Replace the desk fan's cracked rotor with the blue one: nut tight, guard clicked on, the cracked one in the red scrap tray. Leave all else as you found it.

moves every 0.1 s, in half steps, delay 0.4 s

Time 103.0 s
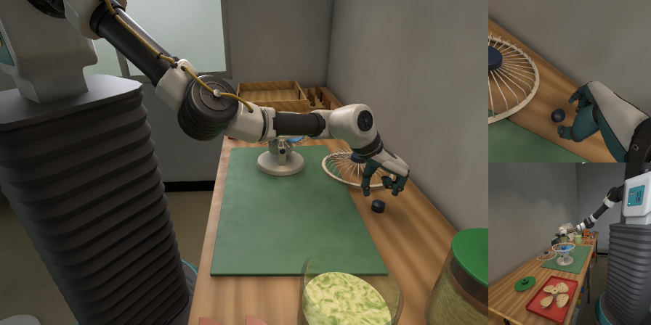C529 R581607396500600500600500497035t515512624i515581626m506543574r490540566l478539560e479542378

Rt500480499i507520499m499542546
Rt500482498i507516498m501554537
Rm502544517
Rm501527502
hold
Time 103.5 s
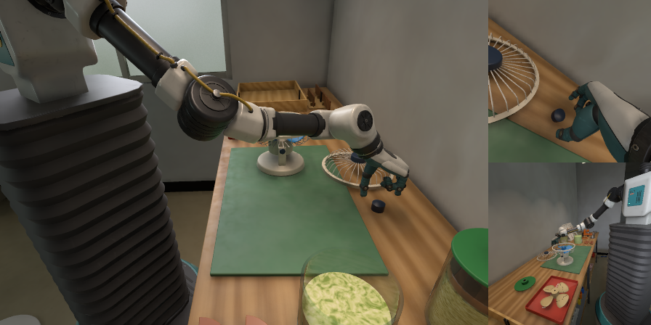C529 R581607396500600500600500497055t515502625i518594627m505548599r490540566l478539560e479542378

Rm500506499
hold
hold
hold
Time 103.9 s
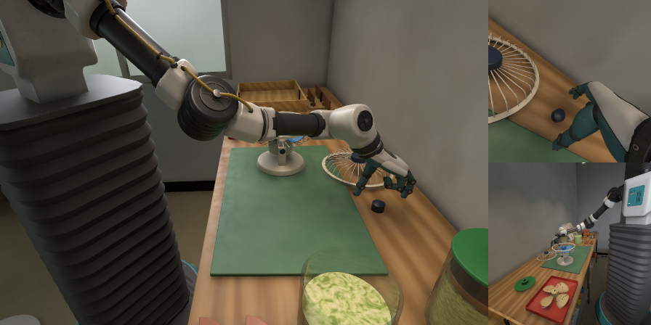C529 R581607396500600500600500497096t515488623i524604625m506603626r490540566l478539560e479542378

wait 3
R498514499t500517502i500488501m500488500
R498530499
R497534501501500498500i500489500m500489500
R497528501t500509499i500492499m500488500
R497522501t500509500i500491500m500488500
R496516500t500512500i500489500m500488500
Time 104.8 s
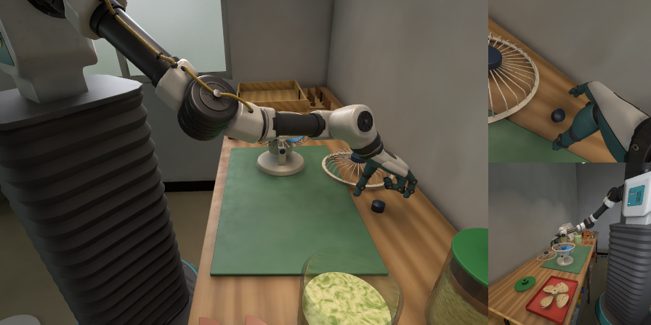C529 R581609395500600500600500497096t515492624i524601626m506603625r490540566l478539560e479542379

R496508500t500510500i500489500m500488500
R496502500t500501500i500500499m500499500
Rt501508499i500497500m500496499r500500498l501501498
Rt500500499i500498500r500499500l501500500
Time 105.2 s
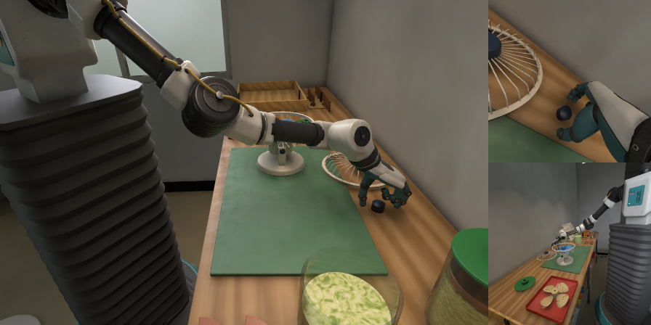C529 R581616395500600500600500497062t515509625i524586626m506586625r490540566l478539560e480543385

Rt500508499i500493500m500493499r500500499l501500499
Rt500499500i500497500m500498500r500500501l500500501
Rt500506500i500497500m500498500r500501500
Rt500498501i500501500m500501501r500500501
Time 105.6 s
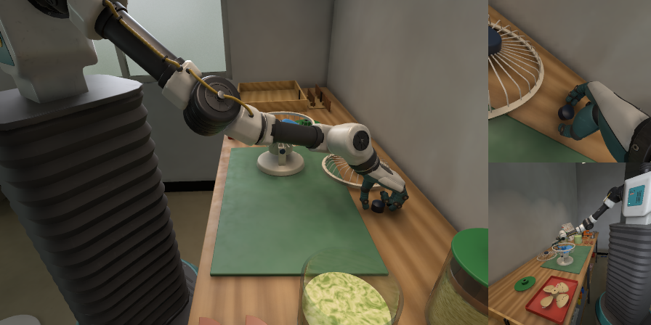C529 R581618395500600500600500497047t515517625i524580625m506579625r490540566l478539559e480544386

hold
Ri500501500
Rt500498500
R496494498
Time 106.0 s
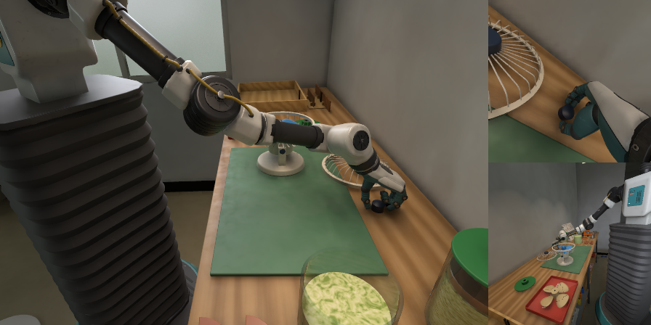C529 R581618395500600500600500497037t515521624i524574625m506574625r490540565l479539559e480544386

hold
hold
hold
Rt500506500i500495500m500495500
hold
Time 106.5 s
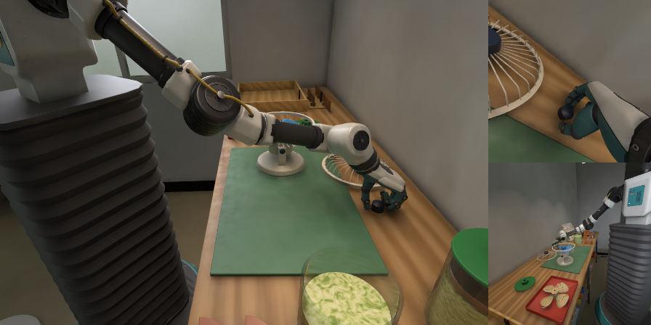C529 R581618395500600500600500497040t515519625i524575625m506574625r490540566l479539559e480544386

Rt500506500i500495500m500495500
Rt500505500i500495500m500494500
Rt500505500i500495500m500495500
Rt500500499i500499500m500494500
Rt500502499i500498499m500499499
Rt501508498i499496499m500498499r500500499
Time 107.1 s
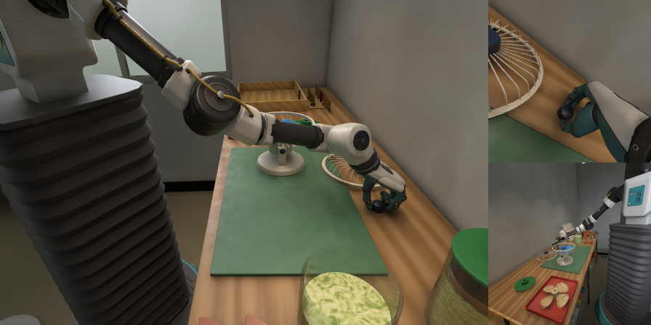C529 R581618395500600500600500497030t515525625i524570625m506570626r490540566l479539559e480543386

Rt501513497i499495499m500497498r500500497l500500497
Rt501514497i499494499m500495498l501500497
R497484501i499493498r500500497
R497464501500498500500r500500497l501501498
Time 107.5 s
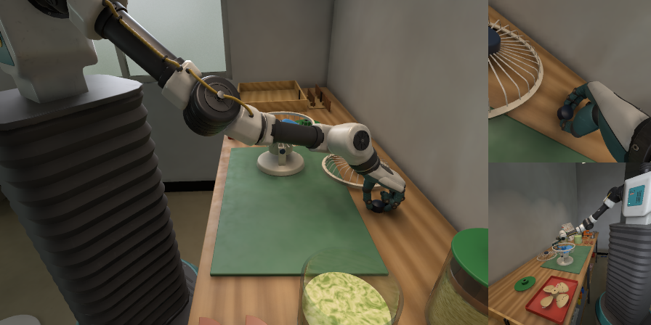C529 R581618395500600500600500497026t515525624i524568626m506565626r490540566l479539559e480543386

R498446499500490500500t501511497l500500498
R497444497500478500500r500500497l500500498
R496442500500468500500r500500497l500500498
R490442507500464500500
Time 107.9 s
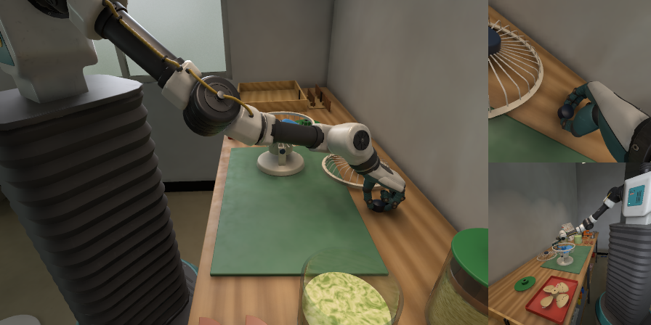C529 R581617395500600500600500497023t515528624i524568626m506565625r490540563l479539557e480543385

R484442517500464500500r500501498l500501498
R477446522500462500500
R472450527502462501500
R471454530502462501500r499501499l500501499
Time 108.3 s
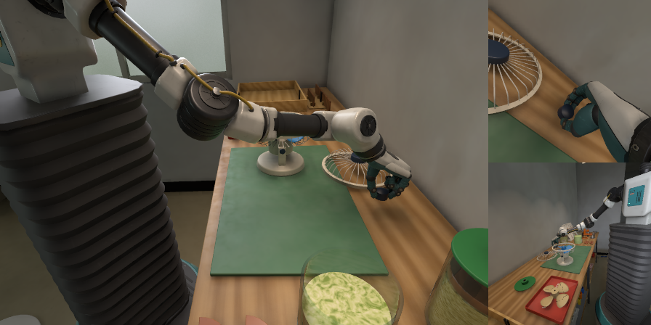C529 R581606395500600500599500511023t515528624i524567625m506565625r491540560l479540554e479540374

R468456531500462500500
R467460533500462500500
R466464535499462502500r500501499
R465464537499462502500
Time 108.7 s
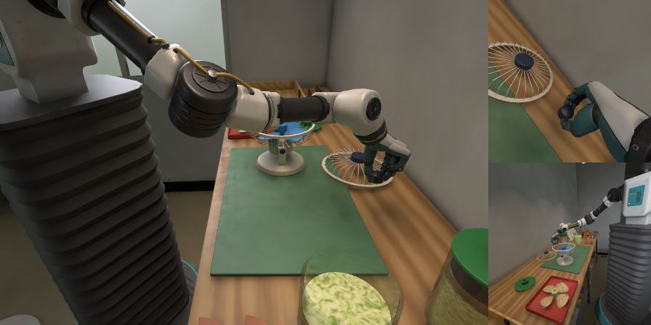C529 R577596399501600500593500537023t515528624i524567625m506565625r491541558l479541552e480532362

R463466538502462501500
R463468538502464501500
R461470537500464500500
R460470539500462500500
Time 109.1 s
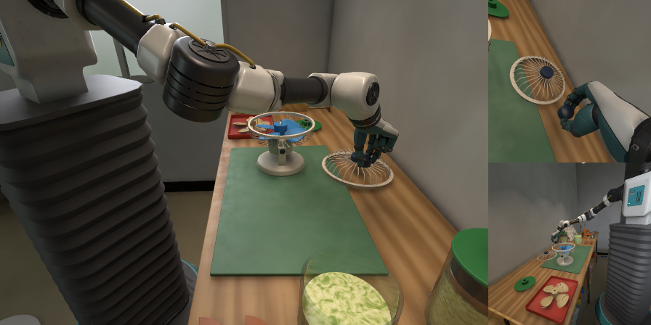C529 R571588406501600500579500561023t515528624i524567625m506565625r490542557l478542552e481522355

R463472538500462500500
R462472540500462500500
R462474540501462503500
R461476542501462503500
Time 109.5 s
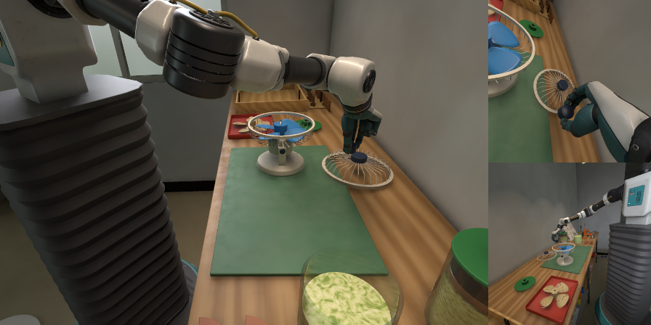C529 R564583413500600500562500579023t515528624i524567625m506565625r490542556l478542551e484513352

R461478542500462500500
R459478541500464500500
R459478541500462500500
R459480541500462500500
